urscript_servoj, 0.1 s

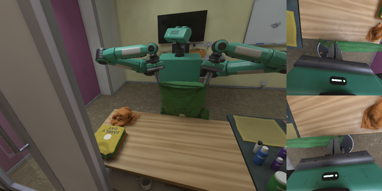R joints 123 47 -81 137 -63 84 -88, 347 -120 1105, 21 21 -96, 5 -98 -20, 3. L joints 117 58 -73 139 -62 90 -95, 349 179 1109, 22 -21 -95, -5 -98 21, 3. Torso joints 542. Base. Camera 1184 41 1458, -83 -28 -48, -28 96 -7
servoj([2.1548, 0.8277, -1.4212, 2.3962, -1.0999, 1.4575, -1.5373]) # right
rq_move(249) # right
servoj([2.0397, 1.0152, -1.2794, 2.4199, -1.0829, 1.5757, -1.6650]) # left
rq_move(247) # left
set_torso([0.542])
set_base([0.000, 0.000, 0.0000])

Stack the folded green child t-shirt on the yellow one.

servoj([2.0898, 0.8294, -1.4738, 2.3663, -1.2153, 1.4407, -1.5897]) # right
rq_move(244) # right
servoj([1.9806, 1.0166, -1.3396, 2.3891, -1.2033, 1.5396, -1.7265]) # left
rq_move(241) # left
set_base([0.000, 0.000, -0.0001])
